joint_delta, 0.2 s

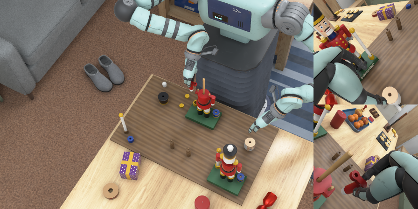R joints 105 43 -91 134 90 -103 147, 380 -41 267, 1 0 -100, 100 5 1, 5, tips 13 26 105, 14 51 106, 6 38 52. L joints 5 59 -3 127 87 -77 42, 396 260 182, -9 -24 -97, -94 35 0, 40, tips 13 -3 105, 13 -75 106, 6 -37 63. Torso joints 292. Base. Camera 1242 452 1755, -41 -32 -85, -50 86 -9

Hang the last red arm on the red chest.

R476476478508470493535495t501511497i502489496m500500500 L502500499499499499501501t500500500i500500500m500500499 B500500500
